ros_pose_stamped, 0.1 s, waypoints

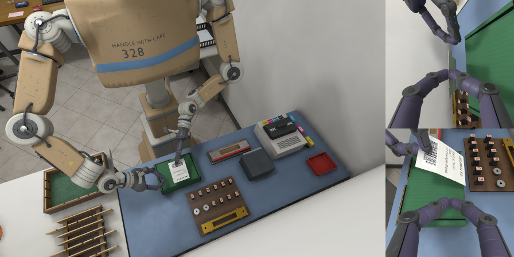R 429 -134 121, 8 73 -68, 99 -11 0, 0, tips 0 -7 145, 0 7 146. L 393 -51 150, 75 -56 -35, -40 3 -91, 0, tips 0 5 145, 0 -6 146. Base. Camera 712 -123 941, -47 22 -85, 42 91 0
right_pose: {position: {x: 0.4293, y: -0.1338, z: 0.1208}, orientation: {x: -0.682, y: -0.611, z: -0.300, w: 0.267}}
right_gripper: {position: 0.0000}
right_thumb: {thumb_x: 0.0000, thumb_y: -0.0069, thumb_z: 0.1453}
right_index: {index_x: 0.0000, index_y: 0.0065, index_z: 0.1463}
left_pose: {position: {x: 0.3931, y: -0.0506, z: 0.1500}, orientation: {x: -0.447, y: 0.689, z: -0.535, w: 0.197}}
left_gripper: {position: 0.0000}
left_thumb: {thumb_x: 0.0000, thumb_y: 0.0055, thumb_z: 0.1452}
left_index: {index_x: 0.0000, index_y: -0.0061, index_z: 0.1460}
base: {forward: 0.0000, left: 0.0000, turn_left: 0.000}

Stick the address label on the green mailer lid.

right_pose: {position: {x: 0.4293, y: -0.1335, z: 0.1207}, orientation: {x: -0.683, y: -0.611, z: -0.299, w: 0.266}}
right_thumb: {thumb_x: 0.0000, thumb_y: -0.0044, thumb_z: 0.1441}
right_index: {index_x: 0.0000, index_y: 0.0026, index_z: 0.1447}
left_pose: {position: {x: 0.3920, y: -0.0565, z: 0.1477}, orientation: {x: -0.447, y: 0.690, z: -0.535, w: 0.196}}
left_gripper: {position: 0.0003}
left_thumb: {thumb_x: 0.0000, thumb_y: -0.0049, thumb_z: 0.1401}
left_index: {index_x: 0.0000, index_y: 0.0117, index_z: 0.1368}
